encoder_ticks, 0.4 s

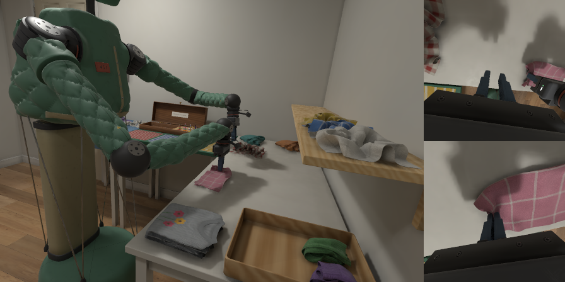R joints 51 10 -74 93 -129 97 78, 666 174 804, 0 1 -100, -7 -100 -1, 3. L joints 39 63 -49 117 -113 81 45, 680 355 916, 17 -14 -98, -2 -99 14, 20. Torso joints 751. Base. Camera 932 -849 1213, -29 92 -25, 94 32 8
2627,2166,1210,3110,585,3154,2938,3,2497,2764,1489,3381,762,2971,2560,20,751,0,0,2048

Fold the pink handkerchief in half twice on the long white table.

2615,2209,1249,3170,606,3118,2930,0,2497,2765,1489,3381,762,2970,2560,20,751,0,0,2048
